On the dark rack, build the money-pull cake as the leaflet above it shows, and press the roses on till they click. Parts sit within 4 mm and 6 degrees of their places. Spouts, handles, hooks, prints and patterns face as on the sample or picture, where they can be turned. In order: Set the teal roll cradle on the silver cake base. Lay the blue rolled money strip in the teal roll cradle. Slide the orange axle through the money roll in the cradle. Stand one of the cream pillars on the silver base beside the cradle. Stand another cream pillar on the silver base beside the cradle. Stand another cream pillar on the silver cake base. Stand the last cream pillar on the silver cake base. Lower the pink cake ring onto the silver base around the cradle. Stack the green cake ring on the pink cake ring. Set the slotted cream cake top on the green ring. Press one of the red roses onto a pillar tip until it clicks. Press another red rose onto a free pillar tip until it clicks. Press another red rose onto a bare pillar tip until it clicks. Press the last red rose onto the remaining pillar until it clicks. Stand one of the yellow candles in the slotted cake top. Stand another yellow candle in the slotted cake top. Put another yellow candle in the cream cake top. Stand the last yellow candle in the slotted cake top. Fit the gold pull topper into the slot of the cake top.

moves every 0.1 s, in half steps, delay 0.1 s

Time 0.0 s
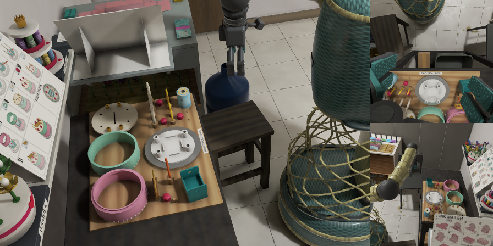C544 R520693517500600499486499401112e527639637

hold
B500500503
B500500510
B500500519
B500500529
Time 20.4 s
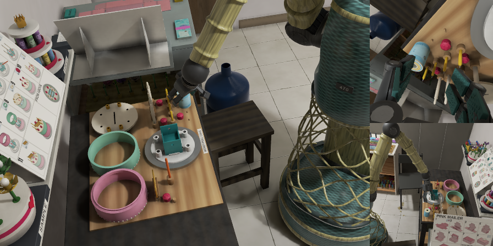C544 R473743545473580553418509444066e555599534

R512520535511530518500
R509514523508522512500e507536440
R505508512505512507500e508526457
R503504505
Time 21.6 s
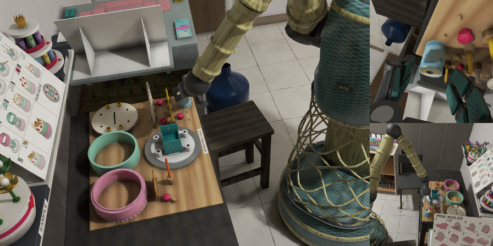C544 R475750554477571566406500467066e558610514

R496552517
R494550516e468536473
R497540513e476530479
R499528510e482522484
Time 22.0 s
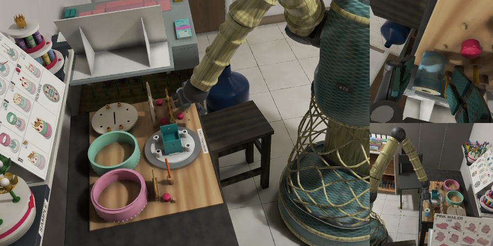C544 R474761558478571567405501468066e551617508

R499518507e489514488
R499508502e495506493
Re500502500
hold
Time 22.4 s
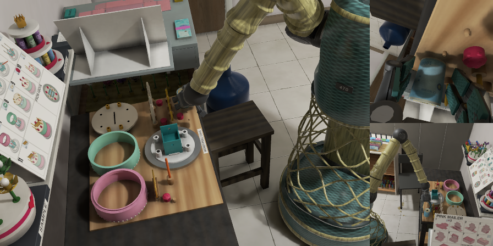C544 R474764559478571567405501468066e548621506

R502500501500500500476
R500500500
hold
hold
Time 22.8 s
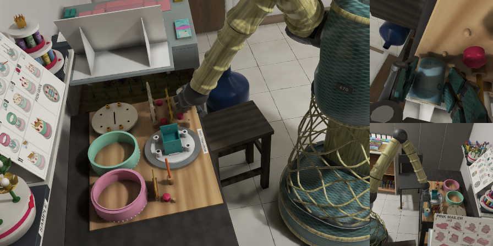C544 R474764559478571567405501468050e548621506

hold
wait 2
R502498501500500500490
hold
hold
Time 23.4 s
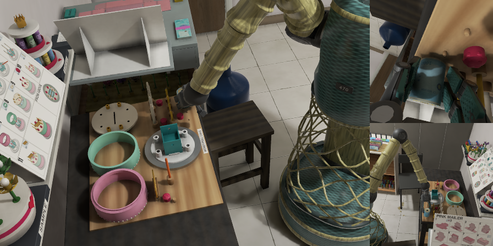C544 R474764559478571567405501468049e548620506

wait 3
R501492498
R501482498
R500468500e516476519
R500456500497500500500e517460536
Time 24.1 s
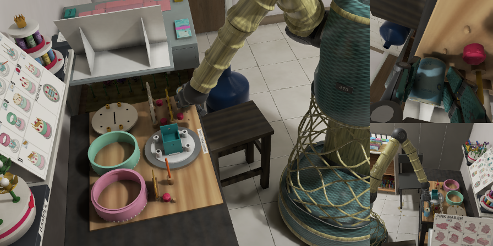C544 R474762559478571567405501468049e550619507

R499448489484502497500e506430585
R496444478467504492500e493408637
R492436472455504488500e496404666
R491430468448504487500e503416674
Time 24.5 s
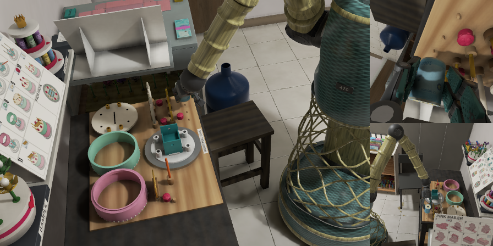C544 R473751556480579558405499469049e551605524

R492432461448504487500e497432680
R488438455448506487500e480452694
R485454447446506485500e459476694
R483468437444504486500
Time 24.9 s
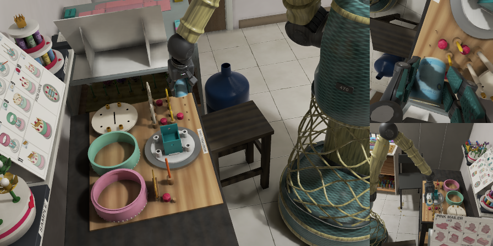C544 R471737548490596524404497473049e550590563

R479484426445504487500
R479494418445506487500e421536628
R478500415445506487500e421544601
R477504417445504487500e417554590
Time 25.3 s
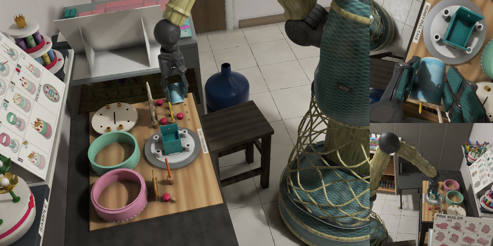C544 R467732532501599485403497477049e536593596

R477510419445504487500e409568590
R477518422445506487500e403584591
R481524436452506488500e407590586
R486524449460504492500e415594583
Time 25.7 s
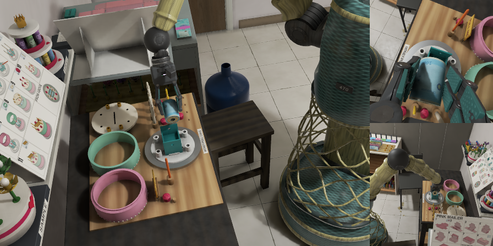C544 R463734515509585448402499482049e518607614

R490516465473502495500e437578567
R494510479484502497500e461554543
R499506489491502498500e480528523
hold
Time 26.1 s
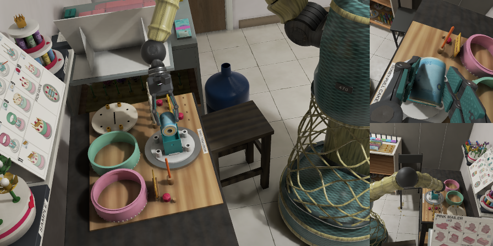C544 R460738507512571431401500484049e504622627

hold
hold
R503514500
R503528500
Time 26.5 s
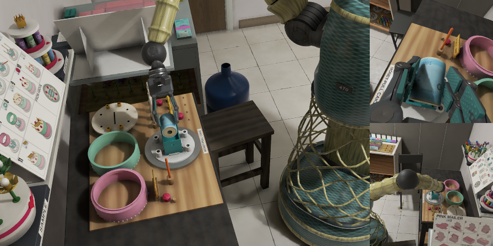C544 R460738506512570430401500484049e503624628

R503538500
R500540500
R500538500
R500532500
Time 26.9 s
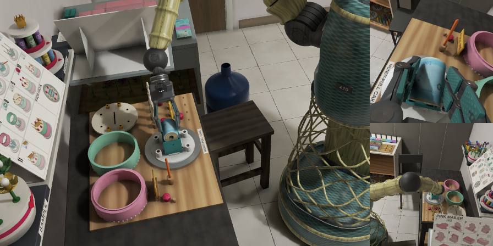C544 R460746506512570430401501484049e499628627

R503526500
R503520500
hold
R500500500
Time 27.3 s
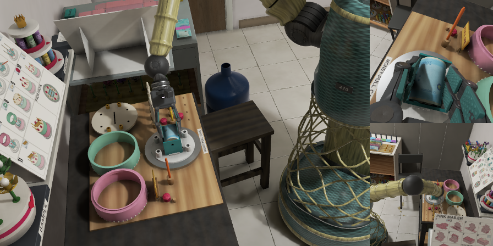C544 R461752506512570430401501484049e496632627

hold
hold
R501500498500498500510
R501498498
hold
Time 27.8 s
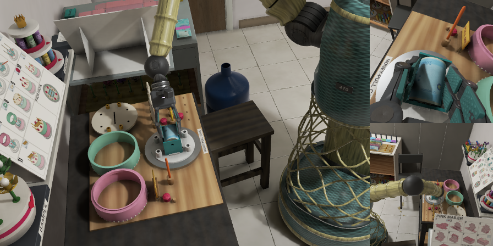C544 R461752506512570430401501484050e495632627

R501498498499500502503
hold
hold
hold
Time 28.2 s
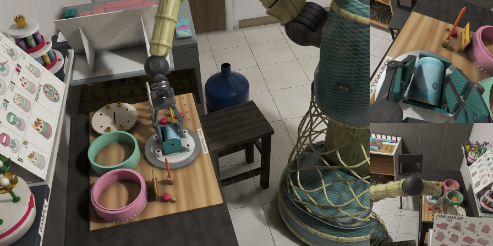C544 R461752506512570429401500483063e495633628

R506498500
R507498501500500500483
hold
R501500498
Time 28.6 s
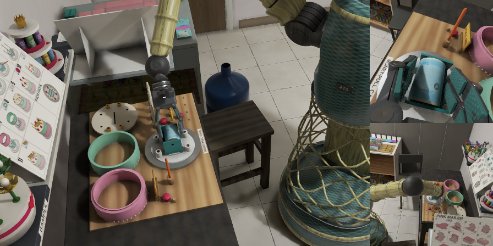C544 R461752506512570429401500483051e496633628

hold
hold
R498498499502500501495
hold
R497498497
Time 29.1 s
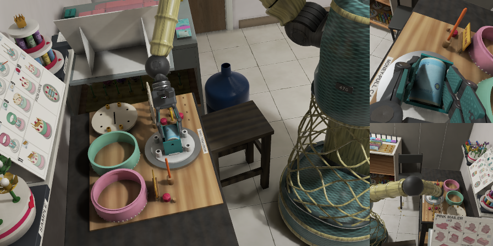C544 R461752506512570430401500483049e496632628

R497500497
hold
hold
hold
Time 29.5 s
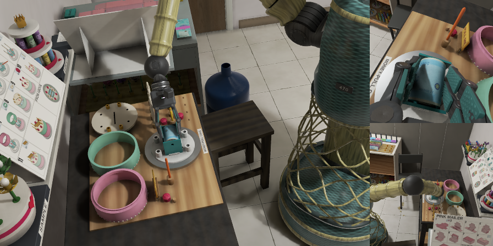C544 R460752506512570430401500483049e495632627

R500500500500500500510
R500500500500500500505
hold
hold
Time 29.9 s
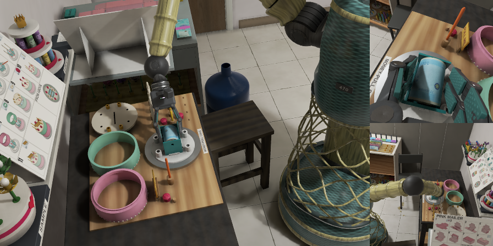C544 R460752506512570430401500483057e495632627

hold
hold
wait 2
R501498498500500500509
hold
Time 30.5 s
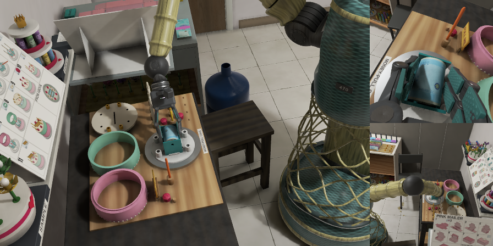C544 R460752506512570430401500483054e495632627

hold
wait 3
R502490501
R500476506
R501456508
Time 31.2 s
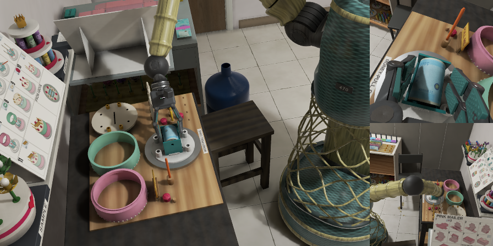C544 R460751506512570430401500483063e496632627

R501444508502500501463e536462502
R502452494513492509500e541438456
R507464474526482519500e545416399
R510468458533474526500e549416376
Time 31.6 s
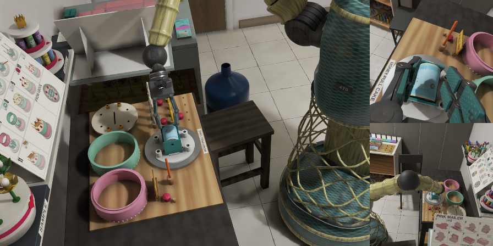C544 R460741507511573433402497481034e503623625

R512468452538472530500e552430379
R511472454539472531500e550444382
R509482453539472531500e544456385
R508492448539472531500e540468384
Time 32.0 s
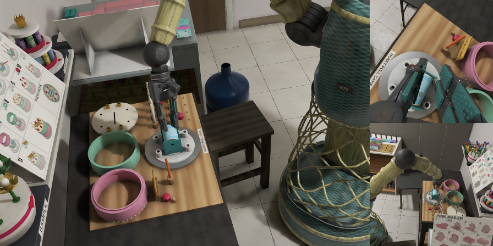C544 R462735498505590457410485459026e514607599

R510496445538472530500e551470367
R510498443538472530500e570472349
R512500444538472530500
R510500445536472531500
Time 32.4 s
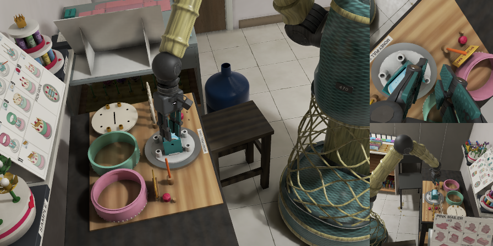C544 R464734486489598484425481436026e526600570

R510500445536472531500
R509502444538472530500
R510506445538472530500
R509508450533474529500e589534379
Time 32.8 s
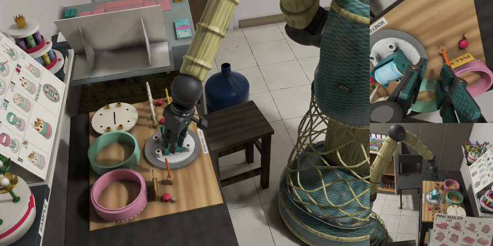C544 R466734474468595507445488417026e546600537

R507510458529478525500e576536400
R504506471521484518500e555530431
R502504483514490512500
R502502494506496505500
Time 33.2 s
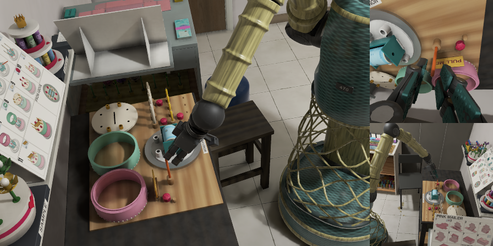C544 R467736465449584520461498408026e562608515

R501500498502498501500
hold
hold
R492502503
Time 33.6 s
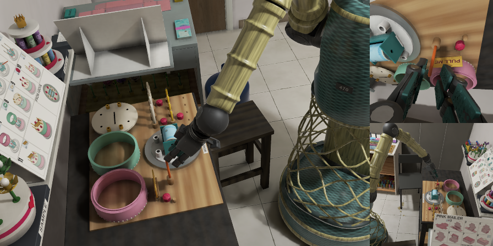C544 R468736464447582521464500407026e564609513

R479506509
R465512512
R460514516499498502500
R467512514
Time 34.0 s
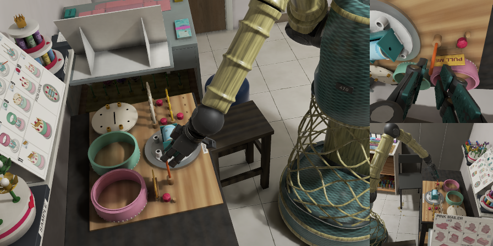C544 R463738465447582521464500407026e561610513

R481506507
R492500503500500500500
hold
hold
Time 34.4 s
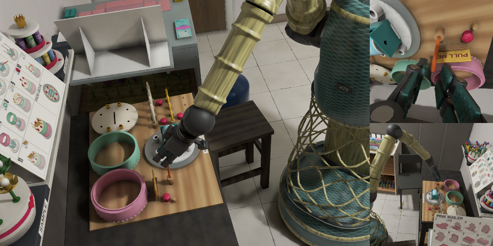C544 R458740467447582520464500407026e558611512

R500500500500500500474
hold
hold
hold
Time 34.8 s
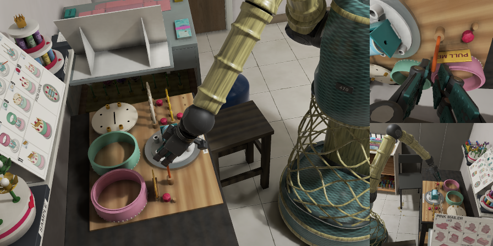C544 R458740467447582520464500407007e558611512

hold
hold
R500490500
R502476501
R502458501e502480525
